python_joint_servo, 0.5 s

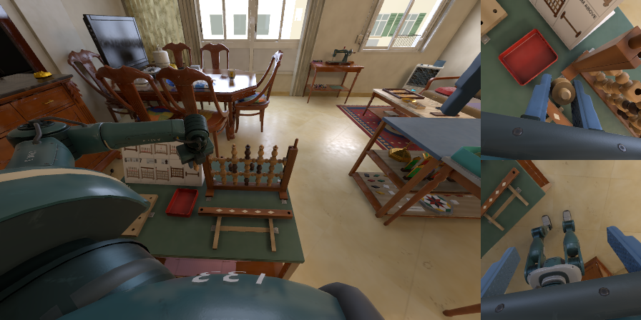R joints 152 27 -121 89 -38 97 -131, 393 -138 590, 0 0 -100, 0 -100 0, 110. L joints 65 77 -73 119 -122 94 -73, 404 426 257, 16 39 -90, 91 -41 -2, 25. Torso joints 486. Base. Head 31 41. Camera 102 44 662, 65 39 -65, 52 -86 0
right.servo_j([2.657, 0.472, -2.113, 1.554, -0.658, 1.689, -2.278])
right.gripper.move(0.110)
left.servo_j([1.135, 1.344, -1.276, 2.074, -2.134, 1.646, -1.281])
left.gripper.move(0.025)
torso.move(0.486)
base.move(0.000, 0.000, 0.000)
head.move(0.541, 0.707)

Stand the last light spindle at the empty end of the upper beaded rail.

right.servo_j([2.657, 0.471, -2.112, 1.552, -0.657, 1.690, -2.277])
left.servo_j([1.272, 1.069, -1.320, 1.826, -2.150, 1.634, -1.521])
left.gripper.move(0.015)
